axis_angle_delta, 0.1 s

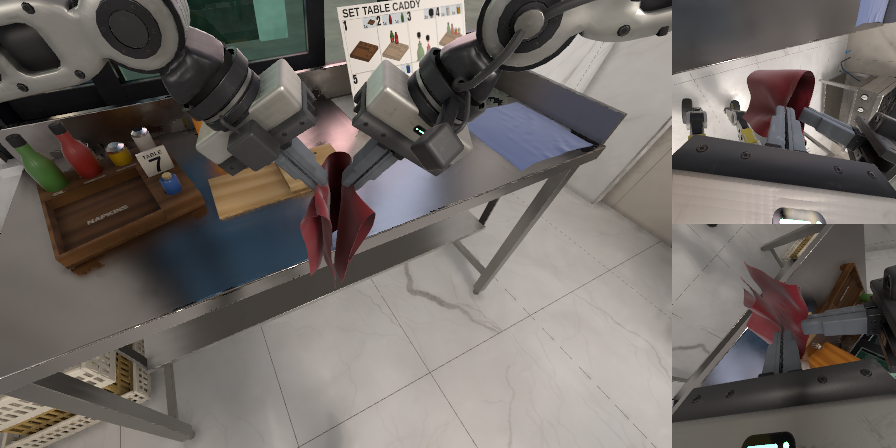R 398 -22 240, 15 54 -83, 0 84 55, 2. L 398 26 240, 15 -55 -83, 0 -83 55, 2. Base. Head 0 49. Camera 118 0 472, 66 0 -75, 0 -100 0

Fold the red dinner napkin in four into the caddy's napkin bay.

right position: 0.0 0.0 0.0; rotation: 0.58 -0.79 0.19 0.1; gripper: 0.1
left position: 0.0 0.0 0.0; rotation: 0.55 0.58 0.60 0.1; gripper: 0.1
base: -0.1 0.0 6.8
head: 0.1 0.0
